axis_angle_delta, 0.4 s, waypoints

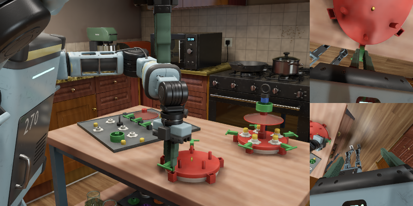R 422 -265 426, 0 0 -100, 0 -100 0, 110. L 458 49 72, -4 -4 -100, 72 -69 0, 12. Base. Camera 399 -795 473, 2 97 -25, 100 -2 -2

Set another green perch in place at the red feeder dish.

right position: 0.0 0.0 0.0
left position: 0.0 0.0 -1.1; gripper: 0.0
base: 0.0 0.0 0.0
